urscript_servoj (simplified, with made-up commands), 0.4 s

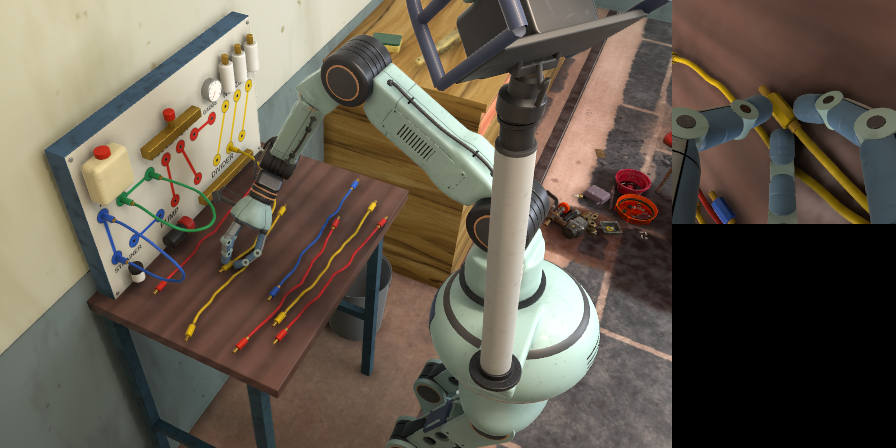R joints 6 47 98 -110 -49 -142, 531 119 858, 14 69 -71, -15 -69 -71, 18, tips 0 -18 146, 15 7 146, -15 7 146. Torso joints 289. Base. Camera -132 911 1948, 32 -64 -70, -89 -45 1
servoj([0.1055, 0.8261, 1.7151, -1.9189, -0.8625, -2.4852])
rq_move(223)
set_thumb([0.000, -0.018, 0.146])
set_index([0.015, 0.007, 0.146])
set_middle([-0.015, 0.007, 0.146])
set_torso([0.289])
set_base([0.000, 0.000, 0.0000])

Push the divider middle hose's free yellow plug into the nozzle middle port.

servoj([0.1177, 0.8294, 1.7167, -1.9229, -0.8661, -2.4978])
rq_move(212)
set_index([0.016, 0.013, 0.148])
set_middle([-0.014, 0.016, 0.147])
